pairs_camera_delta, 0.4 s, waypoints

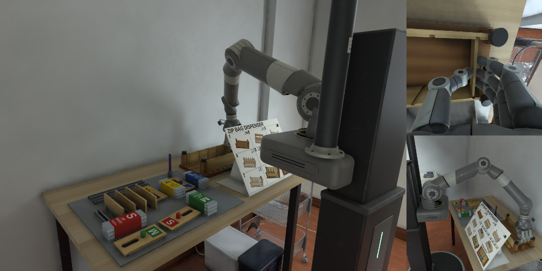R 177 69 1497, 10 93 35, 73 -31 62, 3, tips 0 -14 176, 30 12 179, 0 12 178, -30 12 178. Base. Camera 493, 2 -97 -24

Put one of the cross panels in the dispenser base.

position x=+0 y=+0 z=+0 grip=+8 thumb thumb_x=+0 thumb_y=-3 thumb_z=+0 index index_x=+0 index_y=+3 index_z=+0 middle middle_x=+0 middle_y=+4 middle_z=+0 ring ring_x=+0 ring_y=+4 ring_z=+0 | base forward=+0 left=+0 turn_left=+0.0
